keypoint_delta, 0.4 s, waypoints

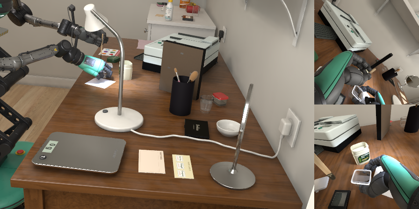R -189 510 1435, 23 71 67, 95 -2 -31, 32, tips 15 21 124, 24 67 125, 7 68 125, -10 43 56, -22 42 51. L -210 381 1510, 50 11 -86, -86 -4 -51, 0, tips 14 -41 124, 24 -53 125, 5 -53 125, -11 -43 56, -22 -42 51. Base. Camera 529, 4 41 91, 100 -9 0

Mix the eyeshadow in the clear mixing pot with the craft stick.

R500500500514500496486501504t501521495i499490497m499490497r500499501l500500500 Lt501484494i498507497m500509495r500500500l500500500 B500500500
